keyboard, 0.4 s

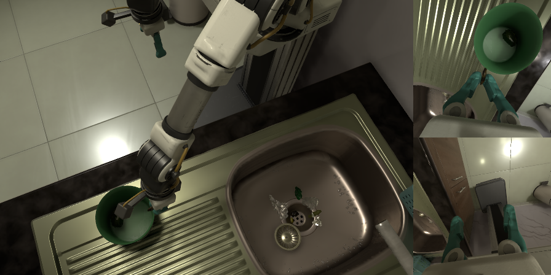R -126 715 550, 0 100 0, -49 0 87, 72. L -105 790 164, -14 97 -22, -49 13 86, 4. Camera 1780, 0 92 38, 100 -1 0

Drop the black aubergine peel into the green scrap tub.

L> a53 f33 s9 i3 x3
